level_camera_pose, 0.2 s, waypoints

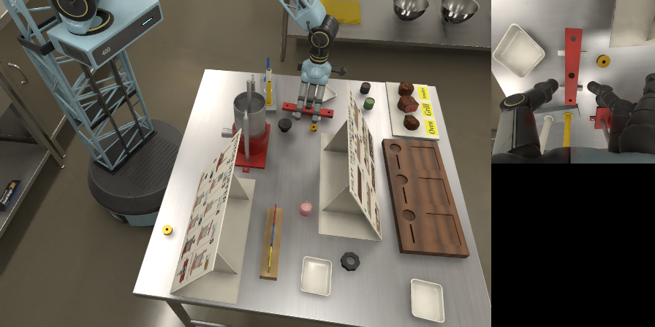R 224 929 978, -2 100 0, -25 0 -97, 54, tips 0 -40 175, 30 124 157, 0 37 178, -30 125 157. Base. Camera 1024, -2 81 59, 100 2 0
R556732495498600500475500403054t500500500i500500500m500500500r500500500 B500500500

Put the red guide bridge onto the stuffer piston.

R556736494500600500475500403054i500499501m500501500
